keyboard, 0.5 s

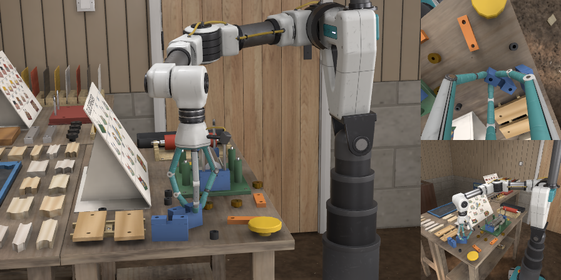R -50 539 1553, 0 100 0, -80 0 -60, 23, tips 0 -16 199, 16 10 199, -16 9 199. Base. Camera 588, -1 24 97, 100 2 0

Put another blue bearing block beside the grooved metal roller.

> d21 r63 w67 e9 j1 x15 index -2 -2 0 middle 2 -1 -1
